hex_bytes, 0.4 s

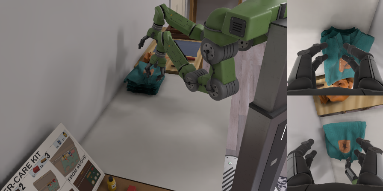R 3 711 1519, -30 95 6, 87 30 -39, 110, tips 18 -63 147, 18 63 147, -18 62 147, -18 -63 147. L 18 808 1362, -27 96 9, -92 -28 29, 39, tips 18 28 146, 18 -27 147, -18 -28 147, -18 28 147. Base. Camera 916, -3 57 82, 100 5 0

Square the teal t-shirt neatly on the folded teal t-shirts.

8008008008008008002098008008008008008008008008008008008007FB7A383C8C18027FDA99800800800800800800800800800800800800800800800
